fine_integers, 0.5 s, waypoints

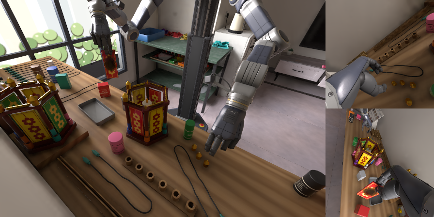R 528 -245 1052, 0 0 -100, 70 71 0, 0, tips 15 39 123, 23 50 125, 6 51 125, -10 43 56, -22 42 51. L 680 310 910, 0 -1 -100, -100 9 0, 38, tips 15 -20 124, 24 -73 126, 7 -73 125, -10 -40 66, -21 -40 59. Base. Camera 1035 294 1307, -69 -34 -64, -47 88 4
52839,-24456,105233,11921,29022,11,0,1467,3883,12324,2344,5014,12515,613,5083,12492,-992,4291,5557,-2185,4179,5115,68050,31044,91018,21175,-23101,23,3788,1469,-2039,12439,2358,-7320,12556,659,-7335,12509,-998,-4035,6591,-2093,-3960,5938,0,0,0

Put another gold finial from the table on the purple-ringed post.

52849,-24568,105226,11919,29024,17,0,2282,8795,8724,1356,1734,10222,319,2290,10294,-1003,4313,5517,-2124,4093,5189,67956,31221,83018,21218,-23109,16,3753,1484,-1977,12440,2353,-7293,12571,657,-7340,12506,-1004,-4040,6563,-2064,-3961,5957,86,-9,-1
